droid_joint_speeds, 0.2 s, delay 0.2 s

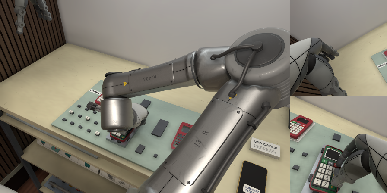R joints 119 55 -106 130 -117 67 -52, 510 -91 44, 12 20 -97, 96 -27 6, 0, tips 18 40 122, 19 62 124, 6 47 79, -10 43 71. L joints 87 68 -34 113 83 -107 60, 595 263 323, 0 0 -100, -100 0 0, 104, tips 9 10 133, 25 -112 135, 7 -113 135, -11 -113 131. Torso joints 555. Camera 25 -299 628, 73 23 -65, 32 -95 2

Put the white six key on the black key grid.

[0.04, -0.23, 0.02, -0.11, 0.06, 0.03, 0.12, 1.00, 0.000, 0.000, 0.000, 0.000, 0.000, 0.000, 0.000, 0.000, 0.000, 0.000, 0.000, 0.000, -0.01, 0.00, 0.00, 0.00, -0.01, 0.01, 0.00, 0.00, 0.000, 0.000, 0.000, 0.000, 0.000, 0.000, 0.000, 0.000, 0.000, 0.000, 0.000, 0.000, 0.004]
